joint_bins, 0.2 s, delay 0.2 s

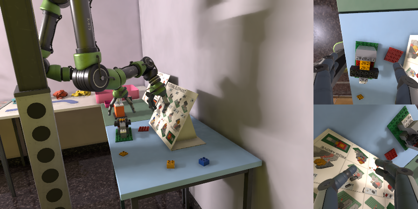R joints -28 -7 104 -33 -89 -85, 434 -81 173, 10 20 -97, -43 89 13, 42, tips 0 -30 146, 12 29 147, -12 29 147. L joints -11 -30 114 8 -45 167, 317 165 126, -3 1 -100, 94 -35 -3, 126, tips 0 74 146, 12 -72 147, -12 -73 147. Torso joints 830. Base. Camera -111 -1032 492, 47 84 -26, 86 -50 -6

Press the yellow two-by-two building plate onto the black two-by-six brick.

132 129 130 126 114 134 104 128 128 128 128 129 128 128 129 128 129 125 130 139 127 111 219 128 122 128 128 134 128 128 134 128 128 128 128 128
